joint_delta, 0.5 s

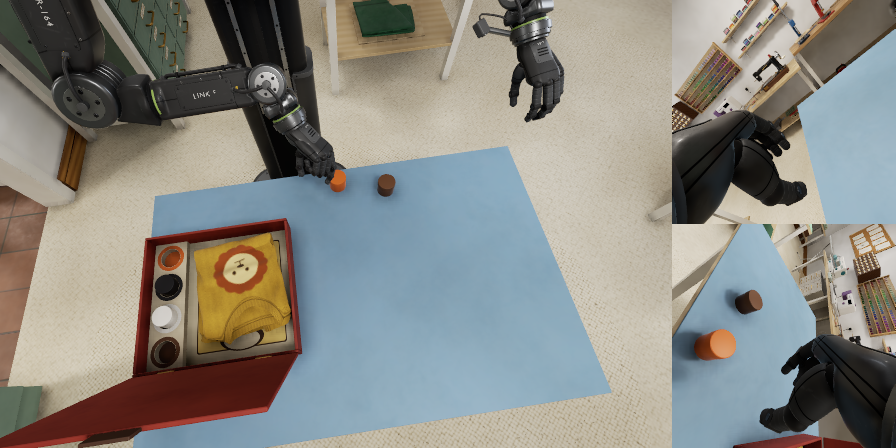R joints 22 15 -93 106 -18 -69 28, 279 92 915, 38 -19 -91, 44 90 0, 30, tips 12 10 104, 13 69 105, 5 37 62, -8 34 55, -18 33 50. L joints 64 112 -131 115 -70 -30 153, 237 509 1003, 25 6 -97, -95 -19 -26, 40, tips 12 -13 104, 18 -66 105, 3 -66 105, -10 -66 102, -23 -68 92. Torso joints 929. Base. Camera 666 118 1529, -40 1 -91, 11 99 -4

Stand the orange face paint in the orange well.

R466419462402455517528499t500500500m500500500r500500500l500500500 L500499499500500499500499t500501500i500500500m500499500r500500500l500500501 B500500500
